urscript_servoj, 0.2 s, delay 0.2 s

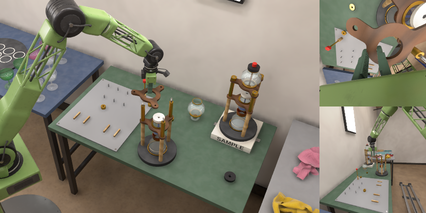R joints 7 31 102 0 49 23, 811 -90 295, -3 0 -100, -49 -87 1, 22. Torso joints 571. Base. Camera 6 -1258 1556, 43 58 -69, 82 -57 4
servoj([0.1187, 0.5362, 1.7756, -0.0025, 0.8553, 0.3952])
rq_move(201)
set_torso([0.571])
set_base([0.000, 0.000, 0.0000])

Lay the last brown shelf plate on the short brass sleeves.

servoj([0.2057, 0.5147, 1.6837, 0.0068, 0.9443, 0.3750])
rq_move(225)
